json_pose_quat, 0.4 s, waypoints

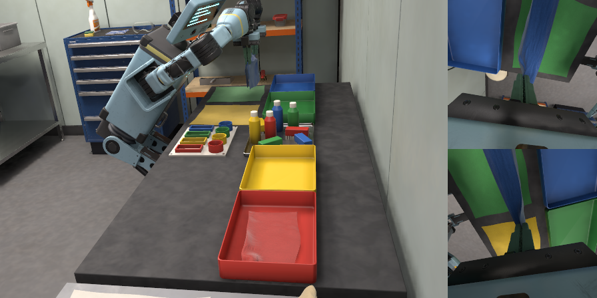R 494 -104 185, 1 0 -100, 100 -6 1, 3. L 507 100 184, 0 1 -100, -100 6 0, 2. Base. Camera 712 -2055 618, -17 90 -39, 99 15 -8
{"right": {"position": [0.494, -0.104, 0.185], "rotation": [0.005, 0.728, 0.685, 0.005], "gripper": 0.003}, "left": {"position": [0.507, 0.100, 0.184], "rotation": [0.002, -0.686, 0.728, 0.003], "gripper": 0.002}, "base": [0.000, 0.000, 0.000]}

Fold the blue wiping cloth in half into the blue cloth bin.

{"right": {"position": [0.494, -0.105, 0.185], "rotation": [0.003, 0.732, 0.681, 0.002], "gripper": 0.002}, "left": {"rotation": [0.005, -0.682, 0.731, 0.005], "gripper": 0.003}}
